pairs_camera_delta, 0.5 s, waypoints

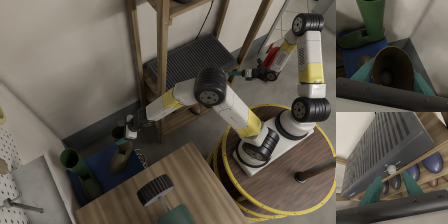R 418 -252 1625, -75 -9 65, 66 -11 75, 50. L -251 119 1274, -60 37 71, -2 -89 45, 73. Camera 1397, 3 -45 -89

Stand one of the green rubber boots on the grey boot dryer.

R: position x=+0 y=+0 z=+0 | L: position x=+157 y=-110 z=-4 rotation rx=-0.8 ry=+8.3 rz=+16.5 grip=-9
